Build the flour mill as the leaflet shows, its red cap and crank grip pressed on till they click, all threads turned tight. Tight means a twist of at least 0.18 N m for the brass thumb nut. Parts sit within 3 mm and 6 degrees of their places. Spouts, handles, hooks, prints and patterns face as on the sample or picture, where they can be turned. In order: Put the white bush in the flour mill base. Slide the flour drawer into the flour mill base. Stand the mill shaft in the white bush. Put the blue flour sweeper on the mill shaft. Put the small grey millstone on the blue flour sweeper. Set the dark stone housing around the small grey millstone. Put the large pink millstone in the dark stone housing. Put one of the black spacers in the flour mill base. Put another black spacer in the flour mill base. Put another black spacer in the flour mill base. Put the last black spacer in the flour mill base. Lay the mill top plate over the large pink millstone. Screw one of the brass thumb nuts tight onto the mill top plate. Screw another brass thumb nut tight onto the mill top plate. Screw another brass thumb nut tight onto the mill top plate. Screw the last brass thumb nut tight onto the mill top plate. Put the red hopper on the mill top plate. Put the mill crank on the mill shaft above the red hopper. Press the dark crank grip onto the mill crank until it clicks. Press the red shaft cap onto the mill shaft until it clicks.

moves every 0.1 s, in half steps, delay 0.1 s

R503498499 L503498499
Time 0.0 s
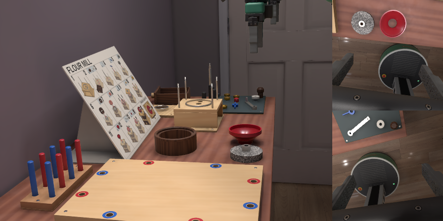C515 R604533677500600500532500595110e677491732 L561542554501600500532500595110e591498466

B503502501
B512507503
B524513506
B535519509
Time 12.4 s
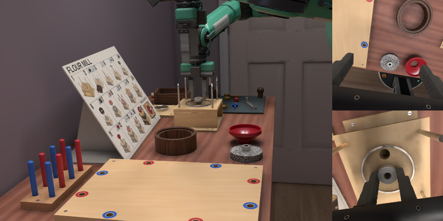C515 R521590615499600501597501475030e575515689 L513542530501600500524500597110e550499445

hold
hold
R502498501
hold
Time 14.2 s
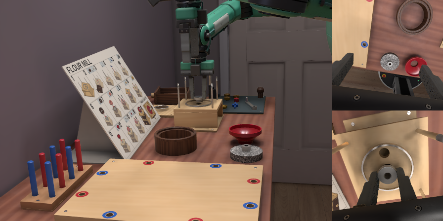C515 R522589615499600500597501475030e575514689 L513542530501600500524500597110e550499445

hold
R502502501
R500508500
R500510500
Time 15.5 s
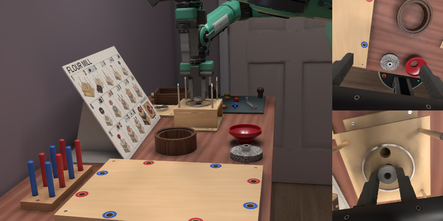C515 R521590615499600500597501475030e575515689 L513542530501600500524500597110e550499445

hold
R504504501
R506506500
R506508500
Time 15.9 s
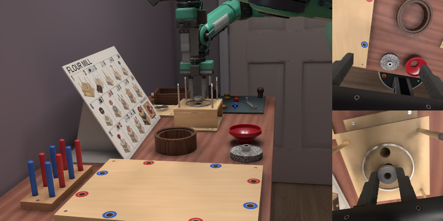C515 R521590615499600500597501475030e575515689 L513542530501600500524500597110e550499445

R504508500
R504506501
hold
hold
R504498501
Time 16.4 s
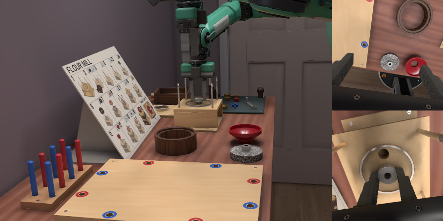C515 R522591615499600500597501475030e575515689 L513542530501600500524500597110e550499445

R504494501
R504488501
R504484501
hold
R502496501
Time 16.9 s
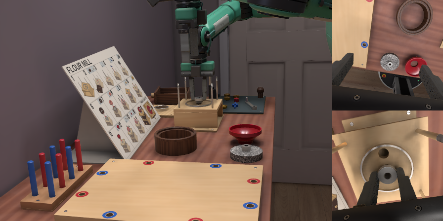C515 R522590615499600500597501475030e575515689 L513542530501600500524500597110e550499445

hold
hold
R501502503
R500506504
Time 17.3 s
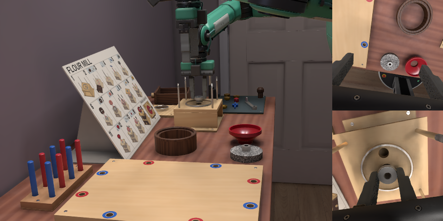C515 R522589615499600500597501475030e575514689 L513542530501600500524500597110e550499445

R502510505
R503510503
hold
R502504501
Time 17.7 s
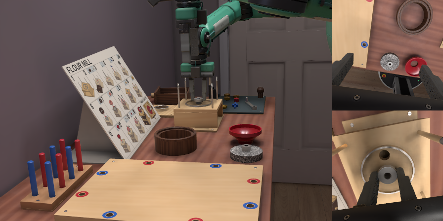C515 R522591616499600500597501475030e575515690 L513542530501600500524500597110e550499445

hold
hold
R502498501
R502494501
R502490501
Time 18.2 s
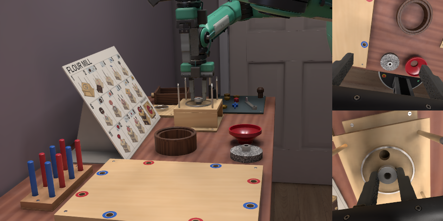C515 R522591616499600501597501475030e575515689 L513542530501600500524500597110e550499445

R504488501
R504490501
hold
hold
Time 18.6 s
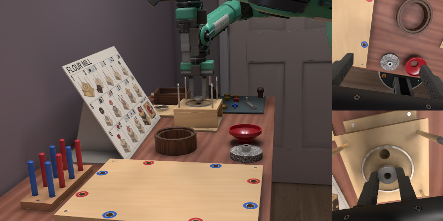C515 R522589616499600500597501475030e575515690 L513542530501600500524500597110e550499445

hold
R501502498
R499506497
R499510497
R500510500
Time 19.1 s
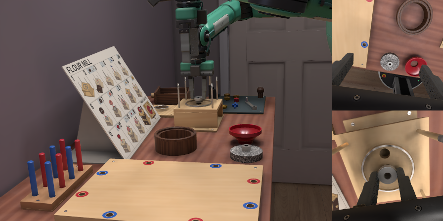C515 R521590615499600500597501475030e575515689 L513542530501600500524500597110e550499445

R502506501
hold
hold
hold
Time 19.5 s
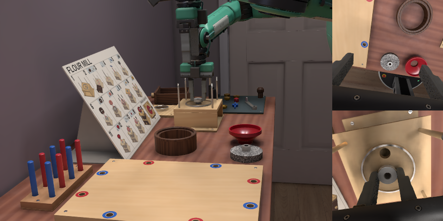C515 R521591615499600500597501475030e575516689 L513542530501600500524500597110e550499445

R503498503
R503494503
R502488501
R502486501
hold
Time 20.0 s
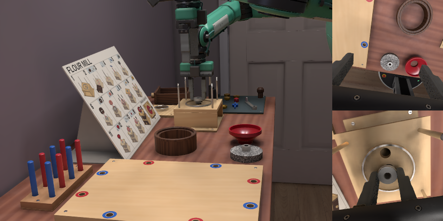C515 R521590615499600500597501475030e575515689 L513542530501600500524500597110e550499445

hold
R502498501
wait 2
R506502500
R506506500
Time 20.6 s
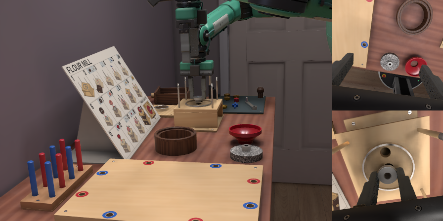C515 R521589615499600500597501475030e575515689 L513542530501600500524500597110e550499445

R506510500e497498497
R504510500e496500494
hold
hold
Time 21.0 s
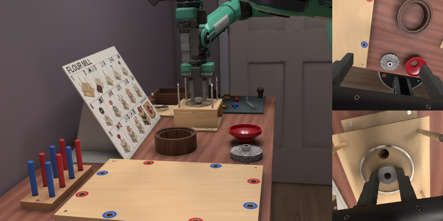C515 R522591615499600501597501475030e575514689 L513542530501600500524500597110e550498445

hold
R502498501
R504492501
R502488501
R502484501
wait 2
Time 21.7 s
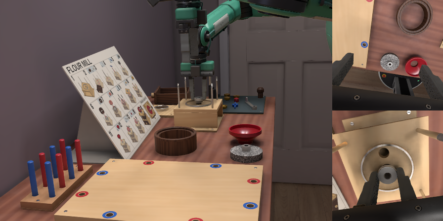C515 R522590615499600500597501475030e575514689 L513542530501600500524500597110e550499445

hold
R503504503
R502508505
R502510505
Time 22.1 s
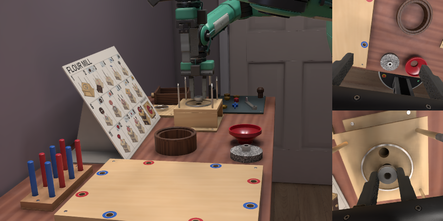C515 R522590615499600500597501475030e575514689 L513542530501600500524500597110e550499445

R501508503
R502504501
hold
hold
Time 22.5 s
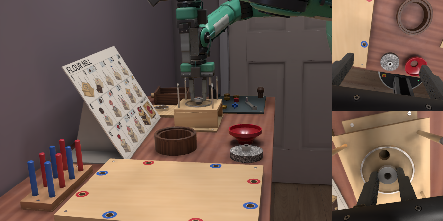C515 R522591616499600501597501475030e575515689 L513542530501600500524500597110e550498445

R502498501
R502494501
R502490501
R502486501
hold
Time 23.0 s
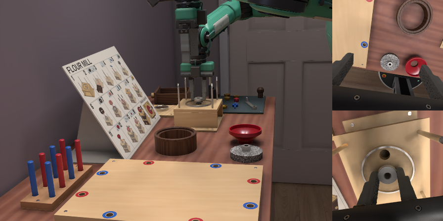C515 R521590616499600500597501475030e575514689 L513542530501600500524500597110e550499445

hold
hold
R502504501
R501508498
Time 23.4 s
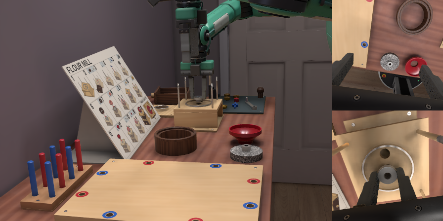C515 R521589616499600500597501475030e575514689 L513542530501600500524500597110e550499445

R501510498
R500508500
R502504501
hold
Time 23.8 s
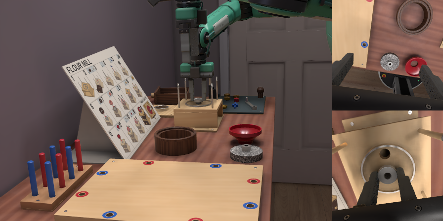C515 R521591615499600500597501475030e575515689 L513542530501600500524500597110e550499445

hold
R502498501
R502492501
R502488501
R502484501
hold
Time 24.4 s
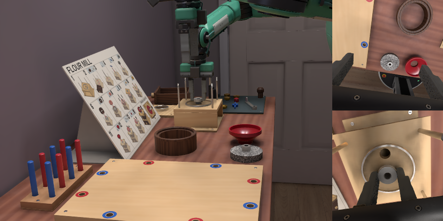C515 R521590615499600500597501475030e575515689 L513542530501600500524500597110e550499445

hold
hold
R504504501
R504508501
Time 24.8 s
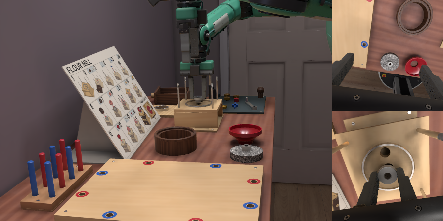C515 R521589615499600500597501475030e575514689 L513542530501600500524500597110e550499445

R504510501
R504510501
R504510501
R504510501498500499500
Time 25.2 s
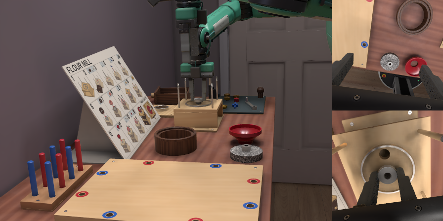C515 R521591615499600500597501475030e575515689 L513542530501600500524500597110e550499445

R504512501
hold
hold
R504514501
R504518501
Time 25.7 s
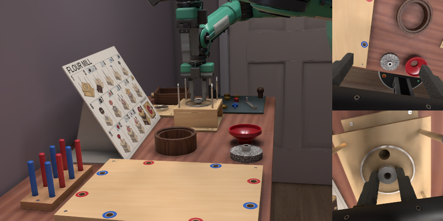C515 R521592615499600500597501475030e575516689 L513542530501600500524500597110e550499445

R504526501
R504532501
R504538501
R504544501
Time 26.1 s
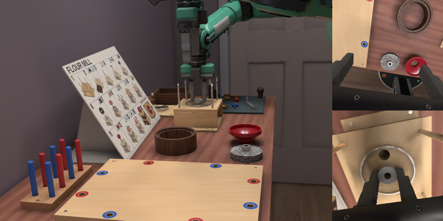C515 R521592615499600500597501475030e575516689 L513542530501600500524500597110e550499445

R504548501
R503546503
R503544503
R503540503
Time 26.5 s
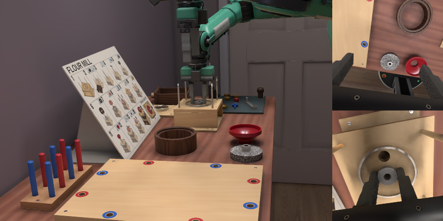C515 R521594615499600500597501475031e574517689 L513542530501600500524500597110e550499445

R503528503
R503516503
R503506503
R503498503
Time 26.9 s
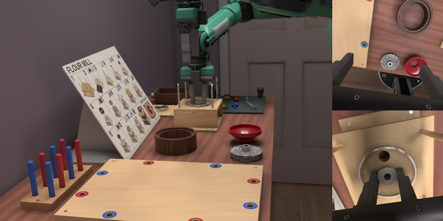C515 R521594615499600500597501475030e574517689 L513542530501600500524500597110e550499445

R503496503
hold
hold
hold
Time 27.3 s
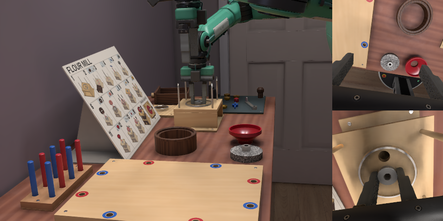C515 R521594615499600500597501475030e575517689 L513542530501600500524500597110e550499445

R504498501500500500500
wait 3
R504498501500500500510
hold
hold
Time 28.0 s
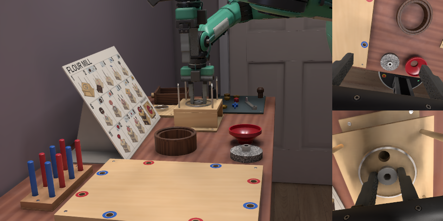C515 R521594615499600500597501475040e575517689 L513542530501600500524500597110e550498445

hold
hold
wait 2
R501486503
R501472503497502501500
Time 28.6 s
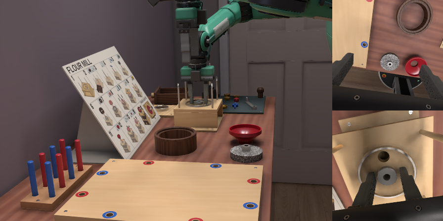C515 R522594615500600500597501475040e575517689 L513542530501600500524500597110e550499445

R500450504497510501500
R502432507500520500500
R496416520500538500500
R490412535500554500500
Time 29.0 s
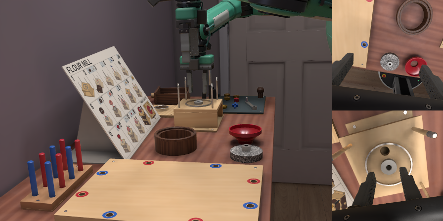C515 R521582616499600499594501465040e576512691 L513542530501600500524500597110e550499445

R483420549501562498500
R479434558501566498500
R476454566500566500500
R474464571500566500500e521476519
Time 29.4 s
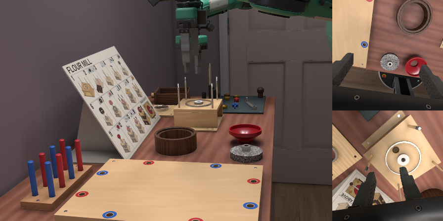C515 R517567627499600500568500426040e580505695 L513542530501600500524500597110e550499445

R472474575500566500500e521484519
R472480577500566500500
R473490580500566500500
R470496581502566501500
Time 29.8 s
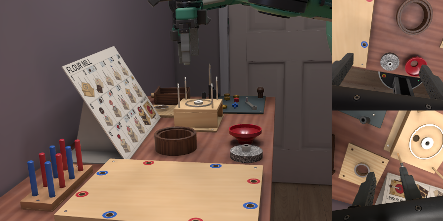C515 R511562643499600499525500403040e585501700 L513542530501600500524500597110e550499445

R470502583503566499500
R470506581501566498500
R470512583500566500500
R469516584502566501500
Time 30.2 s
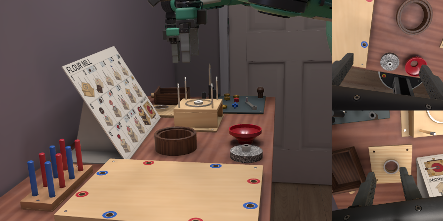C515 R504563660500600500476500403040e587502702 L513542530501600500524500597110e550499445

R470520583502566501500
R470524583502566501500
R470530583500566500500e487512489
R470536581500566500500e482518484
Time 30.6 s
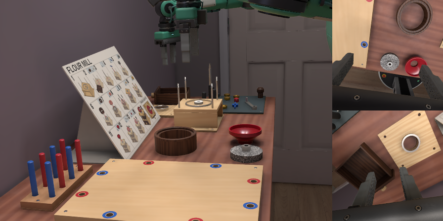C515 R497568678500600500433500426040e587505703 L513542530501600500524500597110e550499445

R470540583502566501500
R471544579502566501500
R472550577502566501500
R472554575501564503500
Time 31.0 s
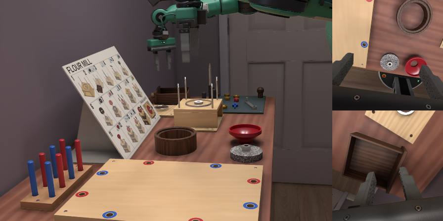C515 R490577696501600500406500467040e584510699 L513542530501600500524500597110e550499445

R474552565502558501500
R479546554502548501500
R486536535502534501500
R495522519501520503500
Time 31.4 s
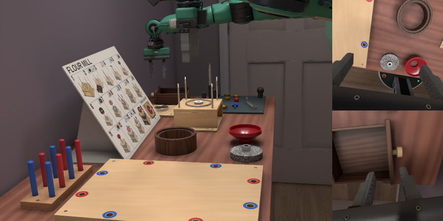C515 R485588709501600500400501506040e576518691 L513542530501600500524500597110e550499445

R500508506501510503500
hold
R504498500500500500500
hold
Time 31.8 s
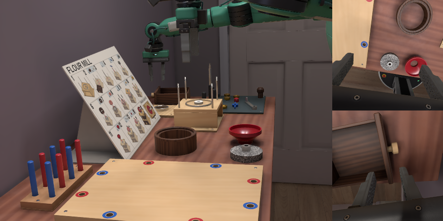C515 R484590711500600500401500513040e574521688 L513542530501600500524500597110e550499445

hold
hold
hold
R506496496
R507496494
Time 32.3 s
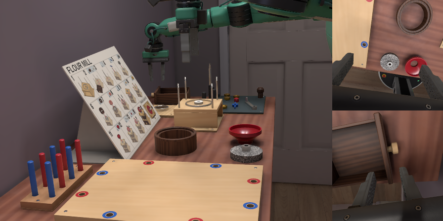C515 R484590711500600500401500513040e574521687 L513542530501600500524500597110e550499445

hold
hold
hold
R503504493500500500484
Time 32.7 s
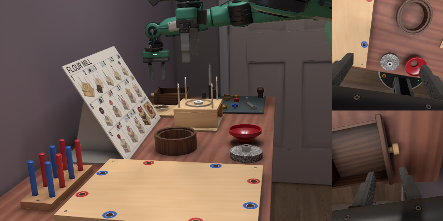C515 R484590710500600500401500513040e574521688 L513542530501600500524500597110e550499445

R501512486
R501522477
R500528472
R499532476
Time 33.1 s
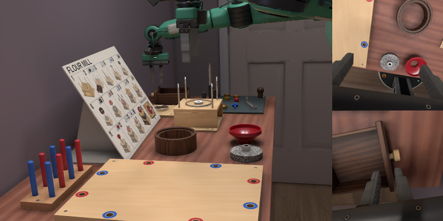C515 R483594707500600500401500513024e574522687 L513542530501600500524500597110e550499445

R500530483
R504526491
R505520498
R504508500
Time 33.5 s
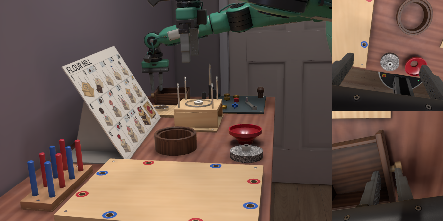C515 R483600704500600500401500513024e573526685 L513542530501600500524500597110e550499445

hold
hold
hold
R504498500500498500476
hold
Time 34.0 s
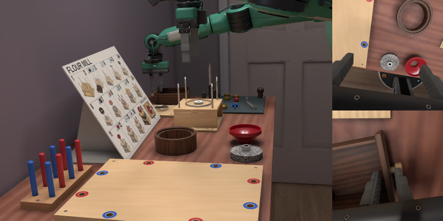C515 R483601704500600500401500513024e573527685 L513542530501600500524500597110e550499445

R504498500500500500500
hold
hold
R505498498
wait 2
R505486498
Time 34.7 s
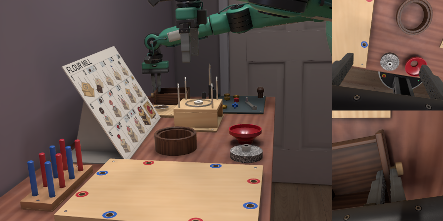C515 R483601704500600500401500512009e573527685 L513542530501600500524500597110e550499445

R505474498500498500500
R507460494500488500500
R508452484500476500500
R517448457499458502500
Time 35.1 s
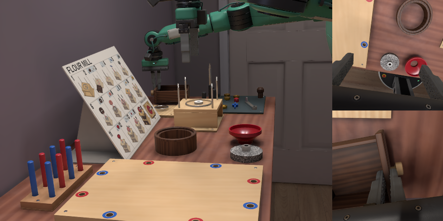C515 R483597704500600500400500509009e574524687 L513542530501600500524500597110e550499445

R525448432499444502500
R532446418499438502500
R535444411497440501500
R538446410497444501500
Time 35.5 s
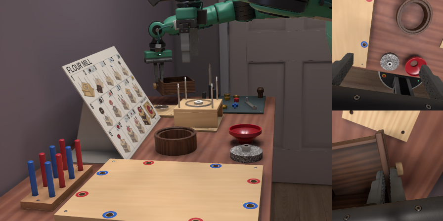C515 R487587691498600500404498472009e580516696 L513542530501600500524500597110e550499445

R540448410497444501500
R545450413497446501500e515468512
R547448413497448501500
R550450412497448501500
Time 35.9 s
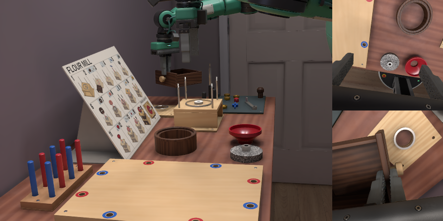C515 R495576673497600498423496436009e586509701 L513542530501600500524500597110e550499445

R553450414497446501500
R558452418496446500500
R560452418496446499500
R564454420498448499500
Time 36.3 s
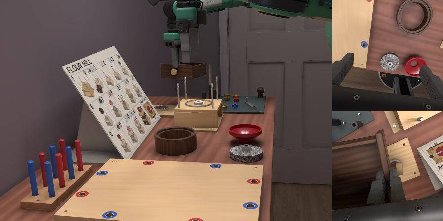C515 R506566655497600495454494412009e589503704 L513542530501600500524500597110e550499445

R568456421498448499500
R571458425496446500500
R574460428496444500500e503482499
R578462432496446499500
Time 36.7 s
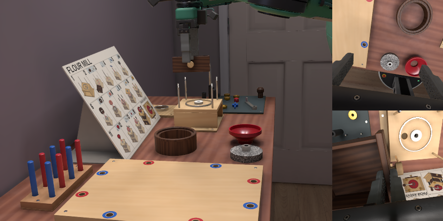C515 R520557638499600493491493401009e590500704 L513542530501600500524500597110e550499445

R582464434498446499500
R586468435498444499500
R589472438497444497500
R592478442497442497500
